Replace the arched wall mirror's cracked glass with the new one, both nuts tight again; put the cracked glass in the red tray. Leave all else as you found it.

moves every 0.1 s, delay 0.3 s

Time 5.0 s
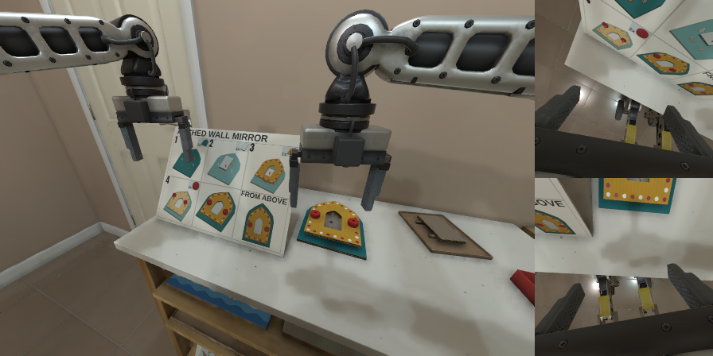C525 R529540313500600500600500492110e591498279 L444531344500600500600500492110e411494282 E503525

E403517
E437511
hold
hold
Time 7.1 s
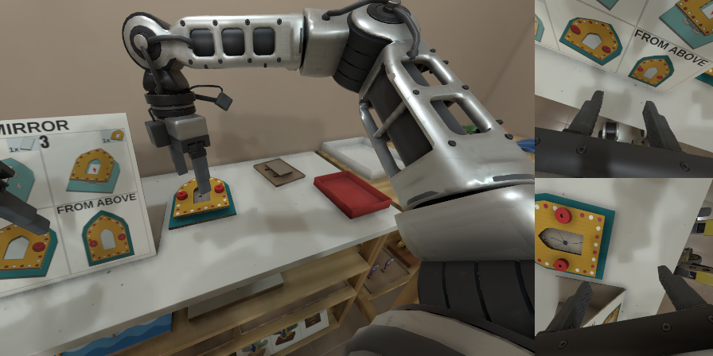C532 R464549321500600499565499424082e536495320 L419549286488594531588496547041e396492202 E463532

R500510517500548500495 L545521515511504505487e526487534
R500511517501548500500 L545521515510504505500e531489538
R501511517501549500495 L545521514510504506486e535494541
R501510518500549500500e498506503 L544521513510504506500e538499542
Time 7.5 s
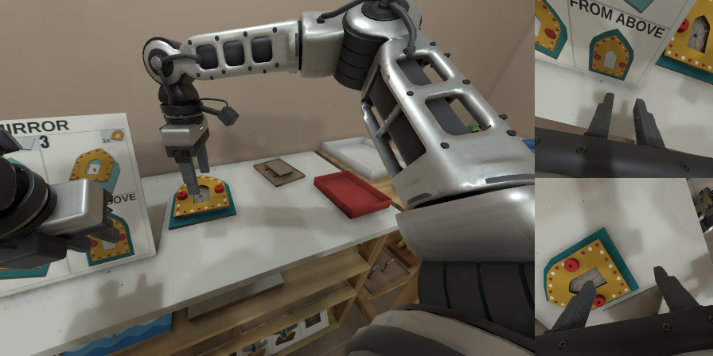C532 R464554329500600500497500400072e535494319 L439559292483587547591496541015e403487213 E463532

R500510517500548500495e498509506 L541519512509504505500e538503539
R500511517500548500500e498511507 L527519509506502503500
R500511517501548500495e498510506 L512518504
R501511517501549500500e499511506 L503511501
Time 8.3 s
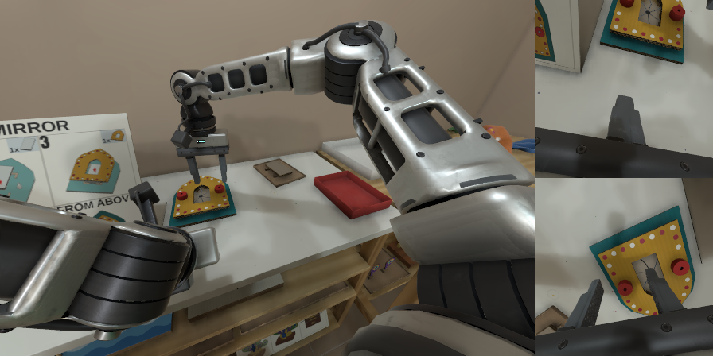C532 R464564344500600500400500495051e533499322 L464574300478575563594500533000e426487240 E463532

R501510516500544500497e497511504
R500508513501537500500e497510504
R500506510500528500500
R500503505500516500500
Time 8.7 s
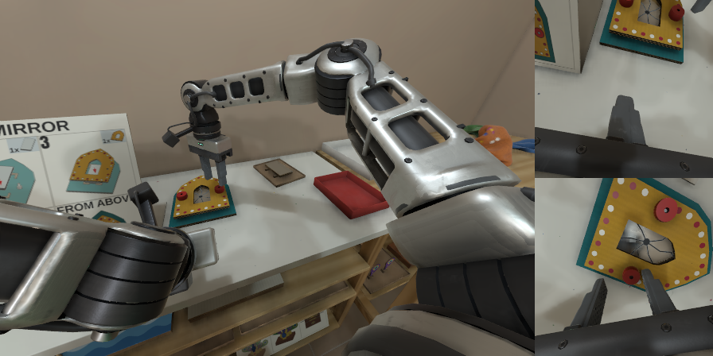C532 R465569351500600500422500562044e531504324 L463574300478574563595500533000e426487240 E463532

hold
R500500500
hold
R500501500500501500500
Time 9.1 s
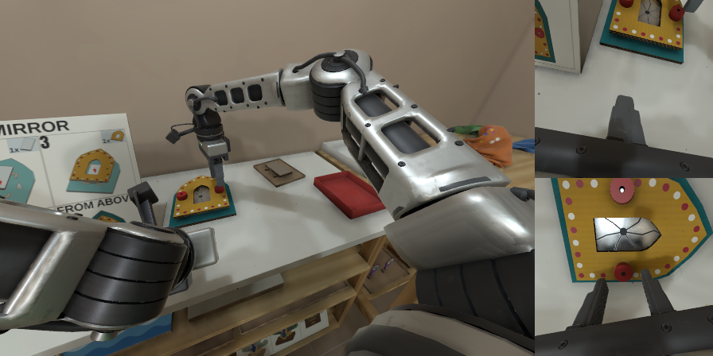C532 R465571355500600500448500585044e530506325 L463574300478574563595500533000e426487240 E463532

R500503500500507500500
R500507500500512500500
R500511500500514500500
R500514500500513500500
R501514499500507500500
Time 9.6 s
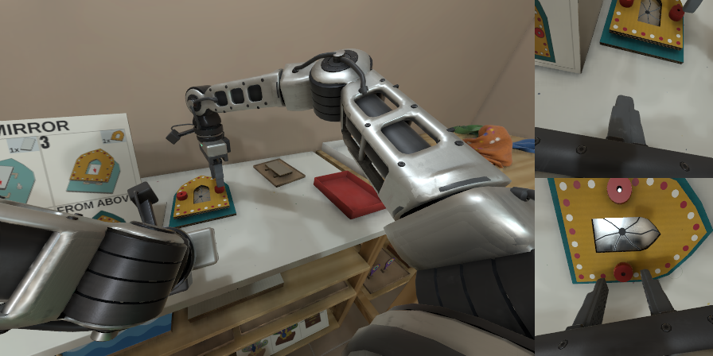C532 R465571355500600500452500588044e529506325 L463574300478575563595500533000e426487240 E463532

R500511499
R500506500
hold
hold
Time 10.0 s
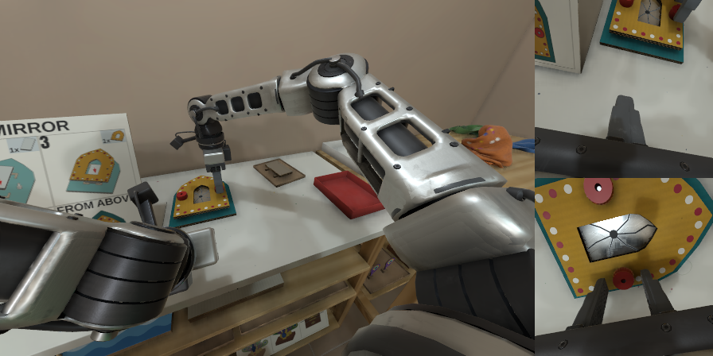C532 R465577355500600500467500595044e529508326 L463574300478575563595500533000e426487240 E463532

R500500500500500500460
R500500500500500500460
R500500500500500500471
hold
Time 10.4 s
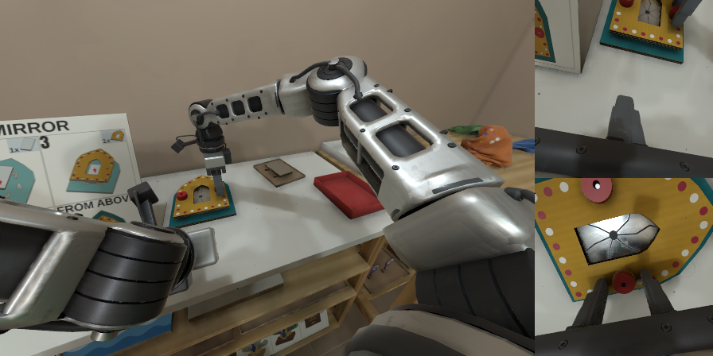C532 R465578355500600500467500595044e529509326 L463574300478575563595500533000e426487240 E463532

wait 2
R504500496
R509500491
R514500486
R517500483
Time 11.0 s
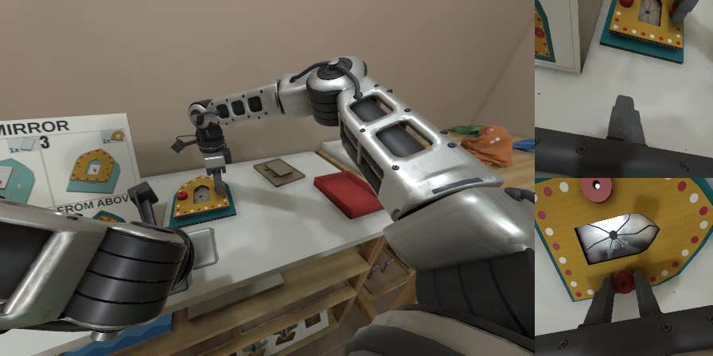C532 R465578355500600500467500595027e529509326 L463574300478575563595500533000e426487240 E463532

R519500481
R519500481
R519500480
R519500480e524501500
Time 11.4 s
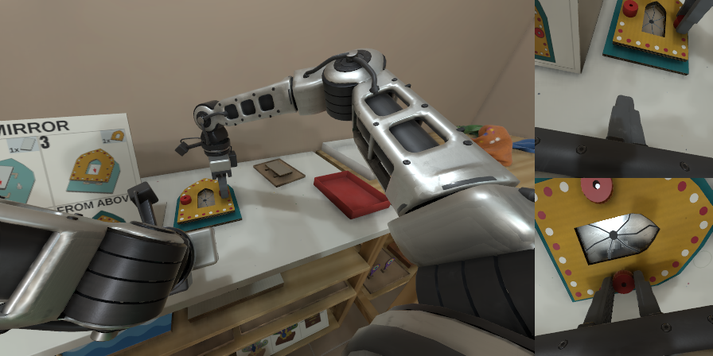C532 R470578349500600500467500595027e536506326 L463574300478575563595500533000e426487240 E463532

R519500481
R519500482
R518500481
R517500482
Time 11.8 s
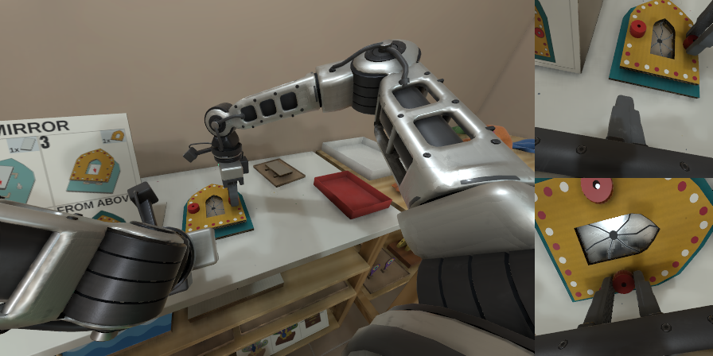C532 R479578340500600500468500595027e547504326 L463574300478575563595500533000e426488240 E463532

R515500485
R511500489
R505500494
hold
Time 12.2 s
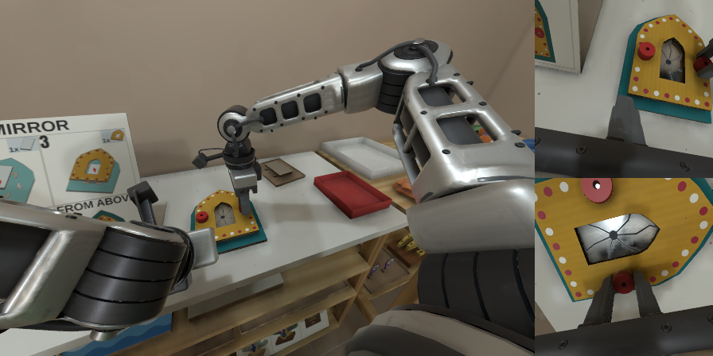C532 R487578332500600500468500595027e556504325 L463574300478575563595500533000e426487240 E463532

hold
L500507500
L500515500
L500517500
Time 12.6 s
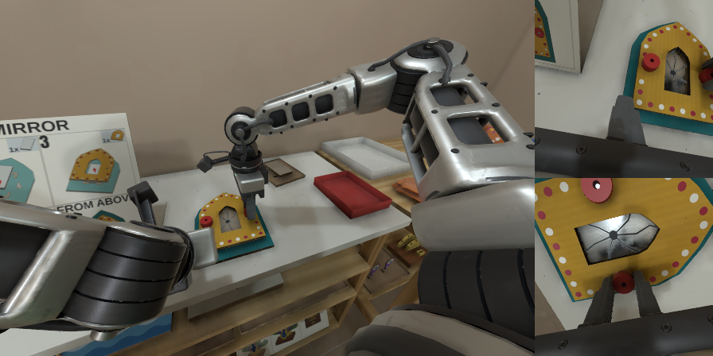C532 R490578329500600500468500595027e559504324 L463574300478575563595500533000e426487240 E463532

L500515500
L500511500
L499507500
hold
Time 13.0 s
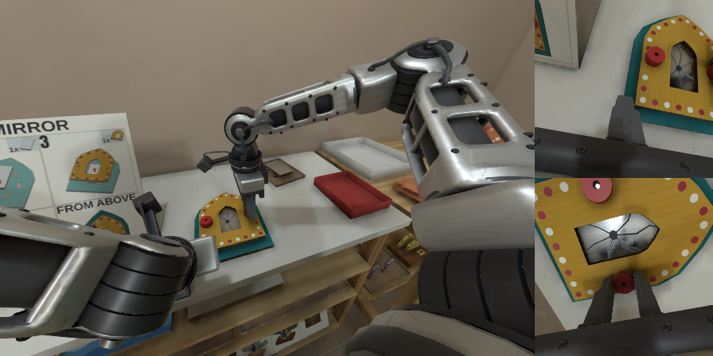C532 R490578329500600500467500595027e559504324 L463579300478575563595500533000e426490243 E463532

R500500500 L500503500
hold
hold
R500500500500476500500
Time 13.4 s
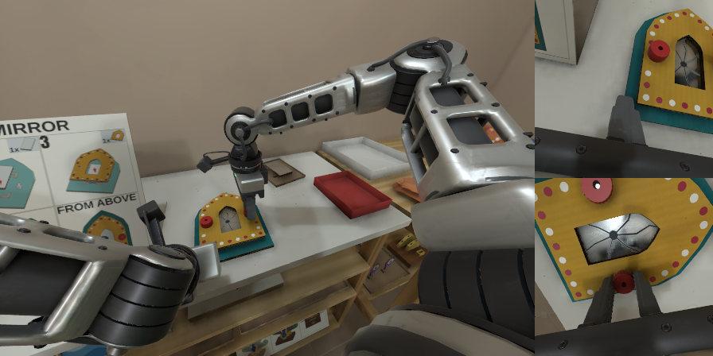C532 R490578329500600500468500595027e559504324 L463582300478574564595500533000e426492245 E463532

R500500500500451500500e505514505
R500499500500442500500
R500500500500441500500
R500500500500441500500
R500500500500441500500
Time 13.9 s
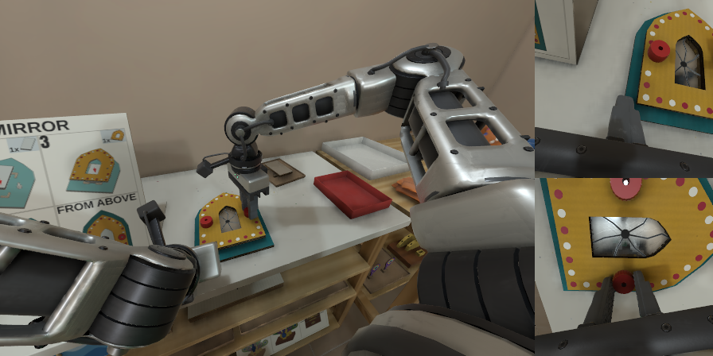C532 R490578329500600500436500577027e560506325 L463582300478574564595500533000e426492245 E463532

R500499500500441500500
R500500500500441500500e502503501
R500500500500441501500
R500500500500441500500
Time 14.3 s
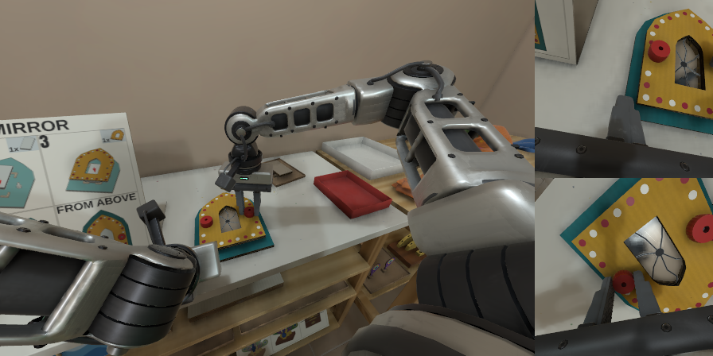C532 R490578329500600500400500499027e561511327 L463582300478574564595500533000e426492245 E463532

R500499500500441500500
R500500501500441500500e501504501
R500500501500441500500
R500500500500441500500
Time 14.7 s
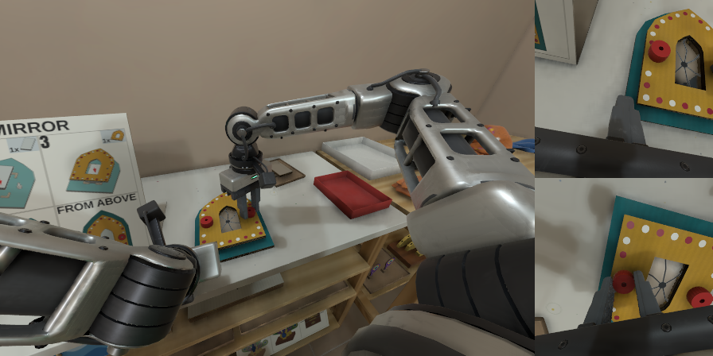C532 R490578329500600500439500421027e561513328 L463582300478574564595500533000e426492245 E463532

R500499500500442500500
R500500500500442500500e500501500
R500500501500441500500
R500499501500441500500
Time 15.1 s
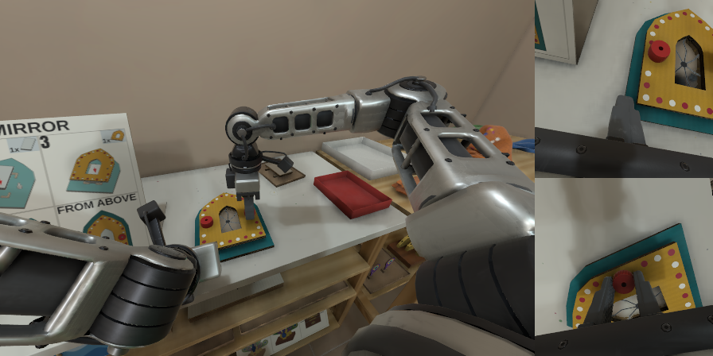C532 R490578329500600500523500403027e562516328 L463582300478574564595500533000e426492245 E463532

R500499501500441500500
R500500501500441500500e500503501
R500500500500441500500
R500499500500441500500
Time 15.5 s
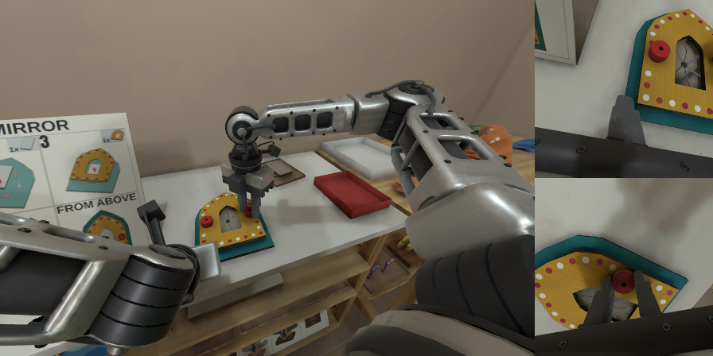C532 R490578329500600500590500457027e562517329 L463582300478574564595500533000e426492245 E463532

R500500500500441500500e501502500
R499500501500444500500
R499499500500454500500
R500499500500466500511
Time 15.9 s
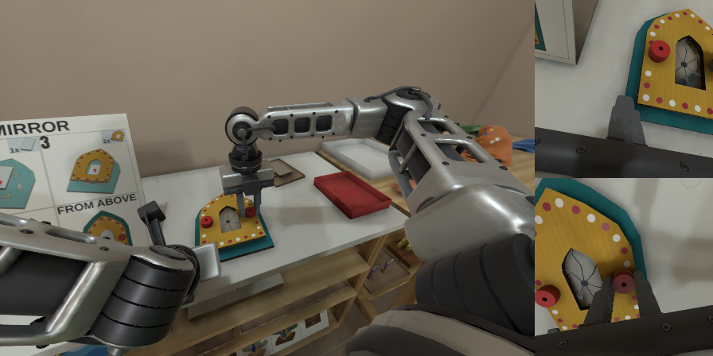C532 R490578329501600500590499544027e562520329 L463582300478574564595500533000e426493245 E463532

R500500500500482501500
R500500500500494501500
hold
R500500500500504500500
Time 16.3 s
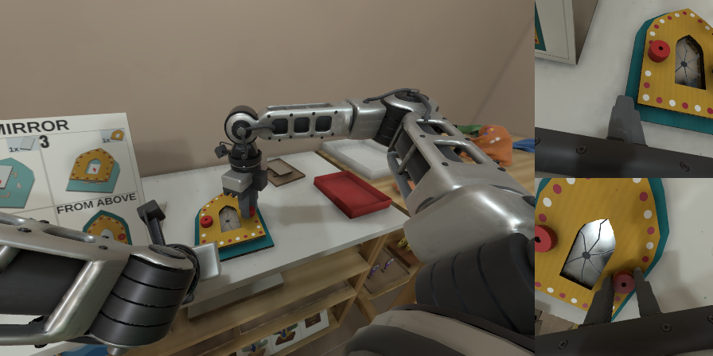C532 R490578329501600500541499591029e562520329 L463582300478574564595500533000e426492245 E463532

R500500500500525500500
R500500500500547500500e499495499
R500501500499557500500
R500500500499559500500
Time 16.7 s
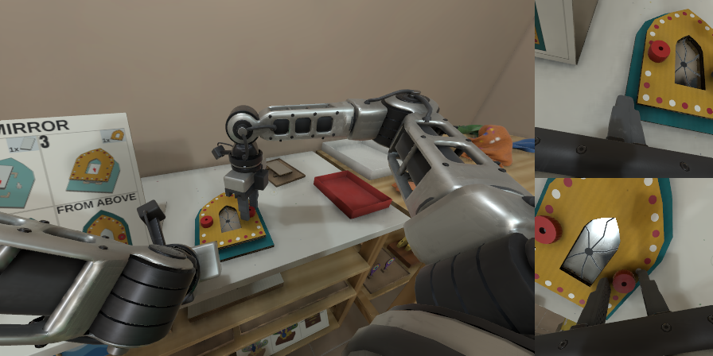C532 R490577329500600500538500593038e562521329 L463582300478574564595500533000e426492245 E463532

R500500501500559500500e499495499
R499500501500559500500
R500500500500559500500
R500501500500558500500e500495499
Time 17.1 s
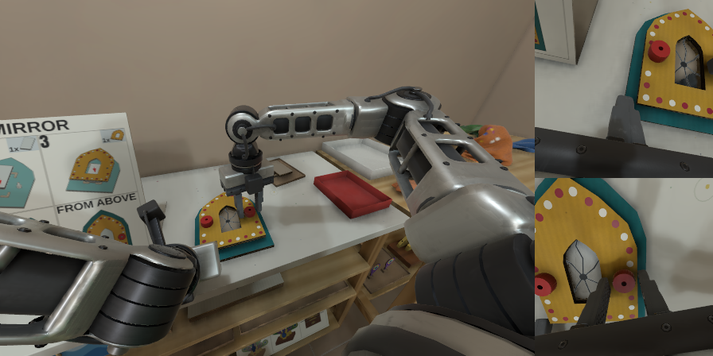C532 R490577329500600500592500538038e562519329 L463582300478574564595500533000e426492245 E463532

R500500500500558500500
R499500500500559500500
R500501500500559500500e500496499
R500500500500558500500
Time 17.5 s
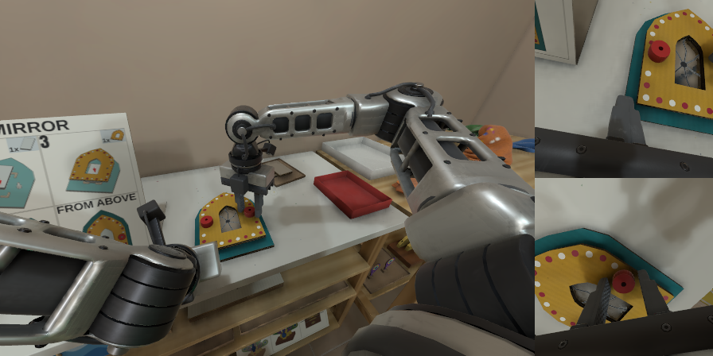C532 R490578329500600500588500452038e562517329 L463582300478574564595500533000e426492245 E463532

R500500500500558500500e500494498
R500500500500559500500
R500500501500559500500
R500500501500559500500e499493498
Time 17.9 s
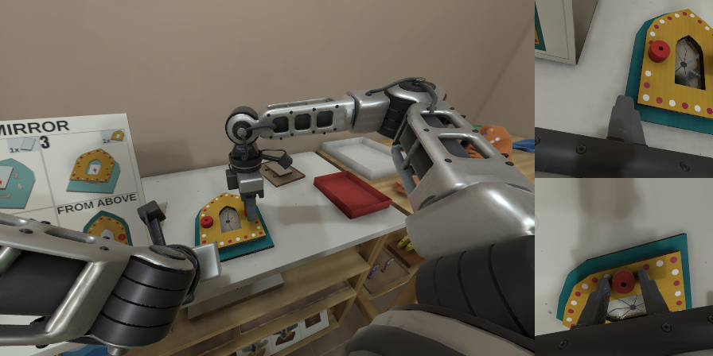C532 R490578329500600500518500402038e562516328 L463582300478574564595500533000e426492245 E463532

R500500500500559500500
R500500500500558500500
R500501500500558500500
R499500500500559500500e498492498
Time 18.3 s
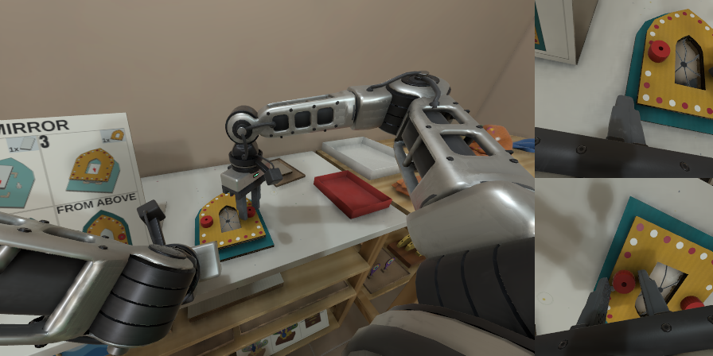C532 R490578330500600500434500425038e561513327 L463582300478574564595500533000e426492245 E463532

R499500500500559500500
R500500500500557500500
R501500500500546500500
R500500500500532500462e498494498
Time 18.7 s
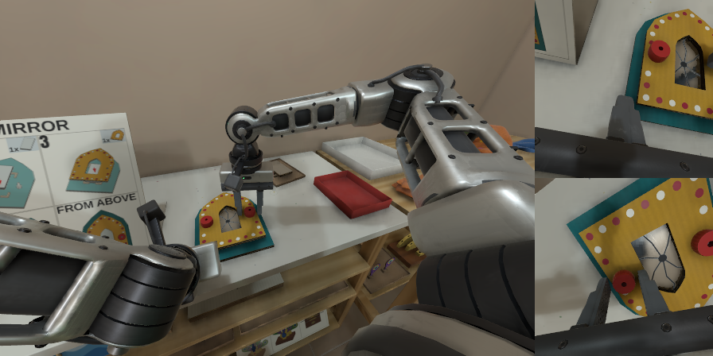C532 R490578329500600500400500504038e561511327 L463582300478574564595500533000e426492245 E463532

R499500500500517500500
R500500501500506500500
hold
R500501501500496500500
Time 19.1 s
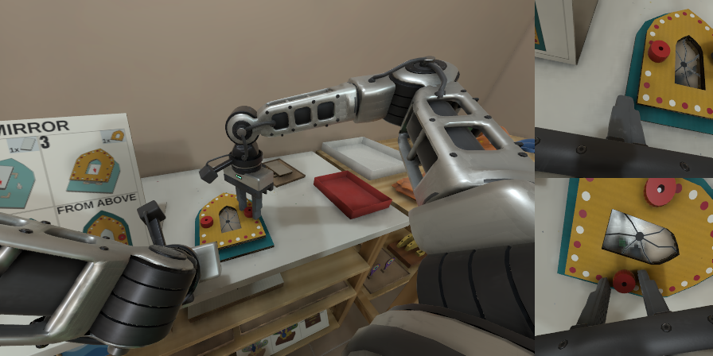C532 R490578329500600500426499567038e561508326 L463582300478574564595500533000e426492245 E463532

R500501501500475500500
R500501500500453500500
R500500500500443500500
R500500500500441500500e500504501
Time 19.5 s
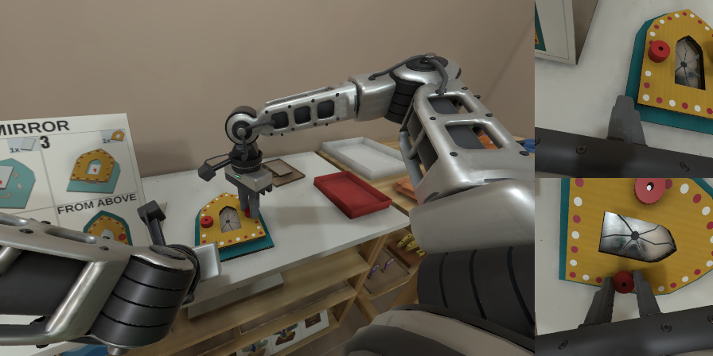C532 R490578329500600501428499570026e560508326 L463582300478574564595500533000e426492245 E463532

R500500501500441500500
R500500501500441500500
R500501500500442500500
R500500500500442500500e500503501
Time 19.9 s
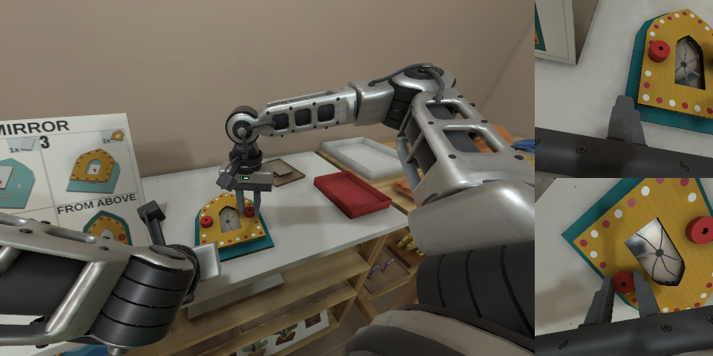C532 R490578329499600500400499498026e561511327 L463582300478574564595500533000e426492245 E463532

R500500500500441500500
R500500500500441500500
R500501500500441500500
R499500500500441500500e500503501
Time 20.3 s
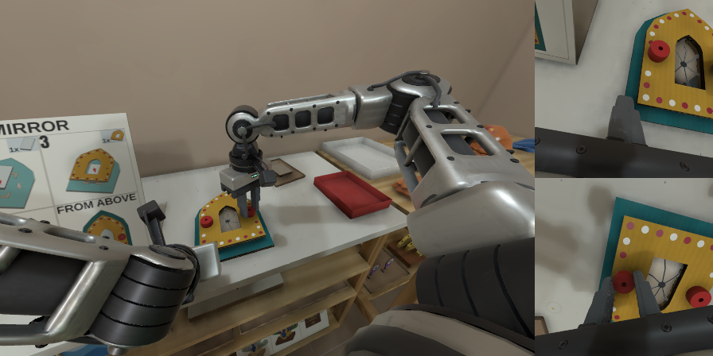C532 R490577329500600500439500421026e561513327 L463582300478574564595500533000e426492245 E463532

R499500500500441500500
R499500500500441500500
R500501499500441501500e501505501
R500500499500441501500
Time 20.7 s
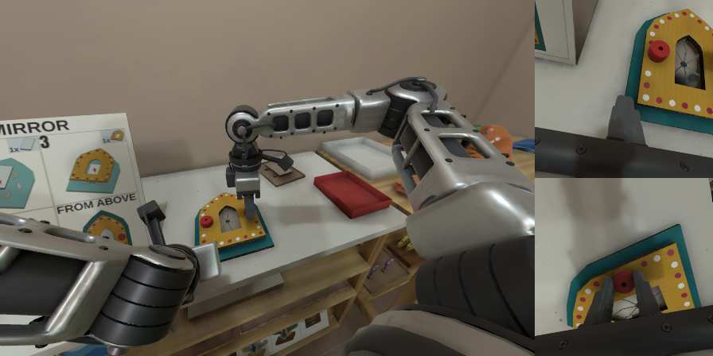C532 R490577330500600500524499403026e562516328 L463582300478574564595500533000e426492245 E463532

R499500500500442500500
R499500500500442500500e499503501
R500500500500441500500
R500500499500441500500
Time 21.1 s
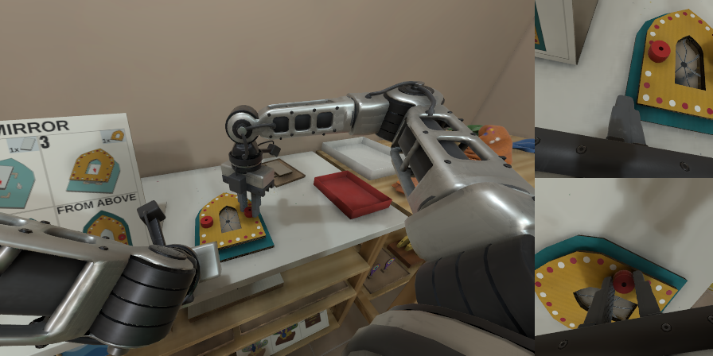C532 R490577329500600500591500458026e562518329 L463582300478574564595500533000e426492245 E463532

R500500500500441500500e501502500
R499500500500443500500
R499500500500454500500
R500500500500467500512
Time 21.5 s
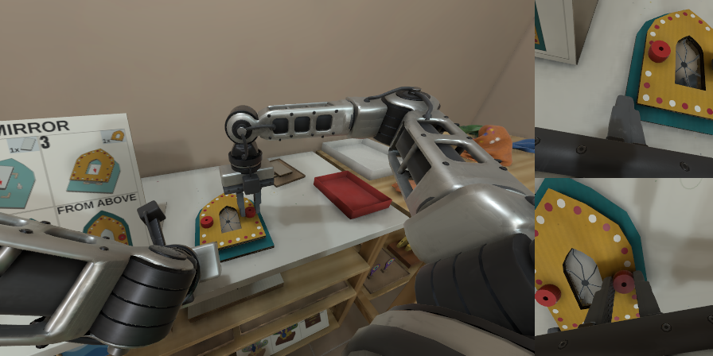C532 R490578329501600500590499544026e562520329 L463582300478574564595500533000e426492245 E463532

R500500500500482500500
R500501501500494500500
hold
hold
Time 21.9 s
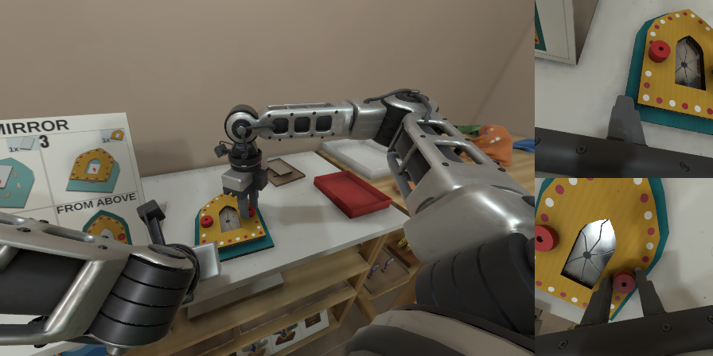C532 R490577329500600501540499591038e562521329 L463582300478574564595500533000e426492245 E463532

R500500500
hold
R500500500499504500500
R500500500500525500500e501495499
R500500500500547500500
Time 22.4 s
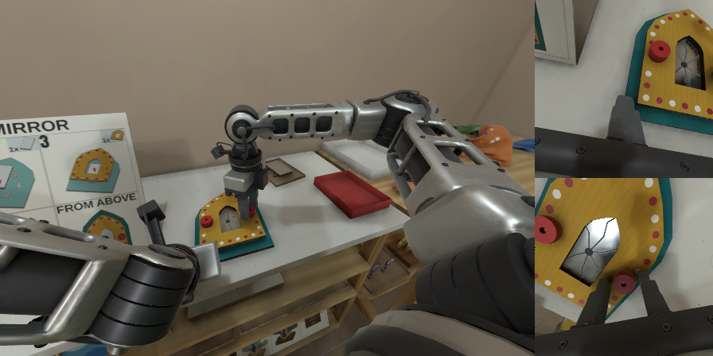C532 R490577329500600501535499594038e562521329 L463582300478574564595500533000e426492245 E463532

R500500500500556500500
R500501500500558500500e500495499
R500501500500559500500
R499500500500559500500
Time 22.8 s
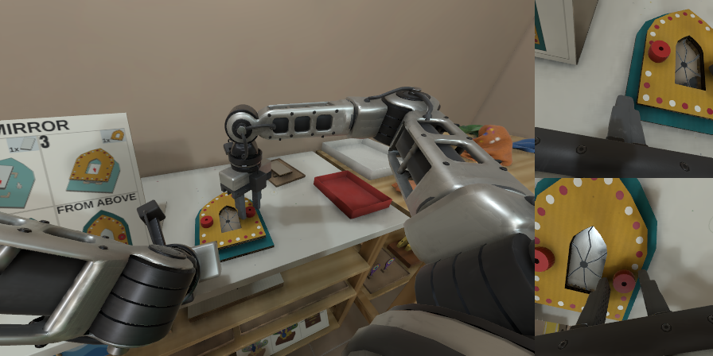C532 R490577329500600500574500567038e562520329 L463582300478574564595500533000e426492245 E463532

R500500500500559500500
R500500500500558500500e500496499
R500500501500558500500
R499500501500559500500e500495499
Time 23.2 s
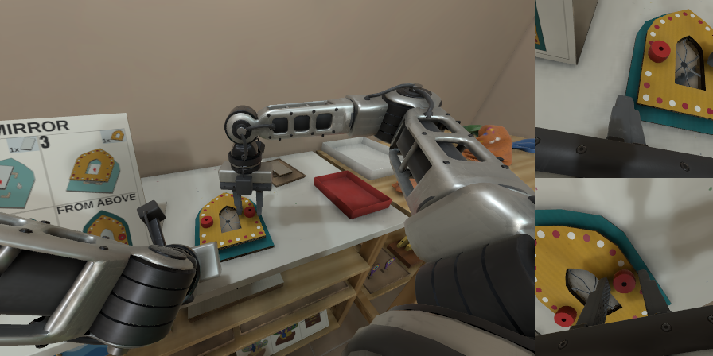C532 R490578329501600500599499484038e561518329 L463582300478574564595500533000e426492245 E463532

R500501500500559500500
R500500500500559500500e501494498
R500500500500559500500
R499500500500558500500
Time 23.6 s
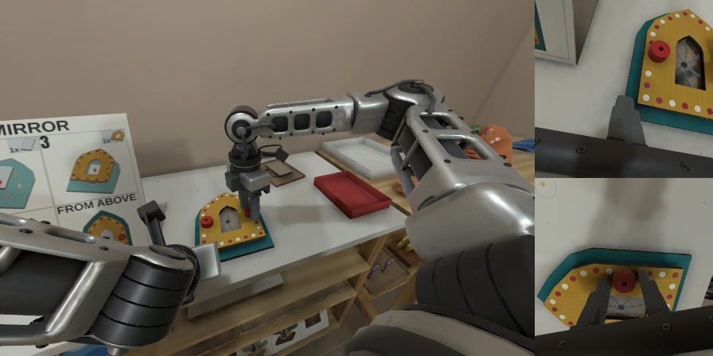C532 R490578329500600500549499413038e561517328 L463582300478574564595500533000e426492245 E463532

R500501500500558500500e500493498
R500500501501559500500
R500500501501559500500
R500501500500558500500
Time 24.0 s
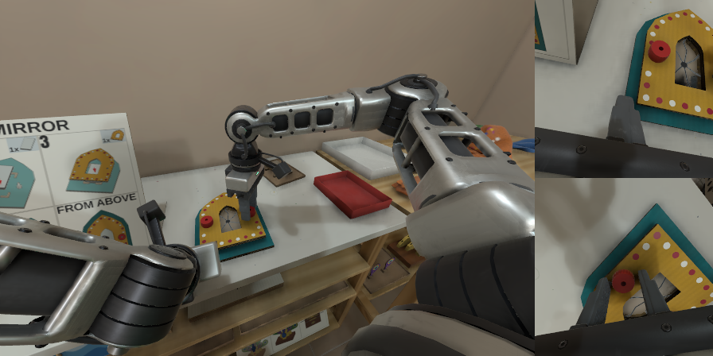C532 R490578329500600499463499407038e561515328 L463582300478574564595500533000e426492245 E463532

R500501500499558500500e499494498
R500500500500559500500
R500500500500559500500
R500500500500556500500
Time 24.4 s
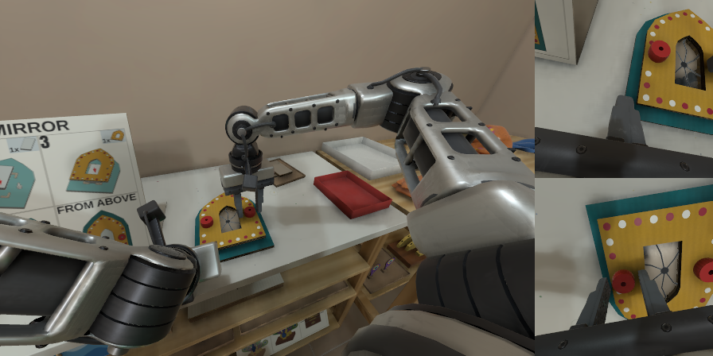C532 R490578329500600500405500470038e561512327 L463582300478574564595500533000e426492245 E463532

R500500500500542500500e498493498
R500500500500525500462
R500500500500512500500
hold
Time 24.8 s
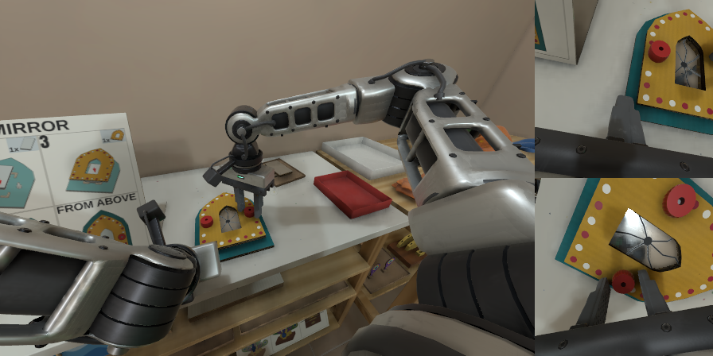C532 R490577329500600500415500552038e561510326 L463582300478574564595500533000e426492245 E463532

hold
R500501500500496500500
R500501500500475500500
R500501500500453500500
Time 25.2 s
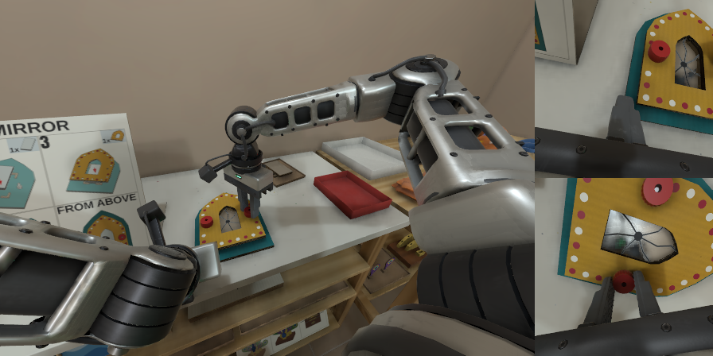C532 R490578329500600501424499565027e561508326 L463582300478574564595500533000e426492245 E463532

R500501500500443500500
R500501500500441500500e500504501
R500501500500441500500
R500501500500441500500
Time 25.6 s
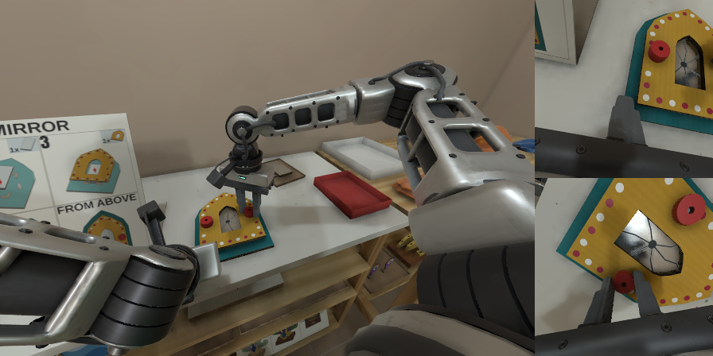C532 R490578329499600500403499523027e561510326 L463582300478574564595500533000e426492245 E463532

R500501500500441500500
R500501500500442500500e500503501
R500501500500442500500
R500500500500441500500
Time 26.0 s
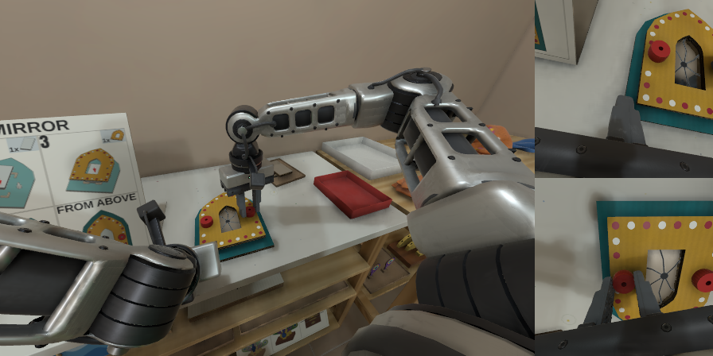C532 R490577329500600500421499438027e561513327 L463582300478574564595500533000e426492245 E463532

R500500500500441500500
R500501500500441500500e500504501
R499501500500441500500
R499500500500441500500
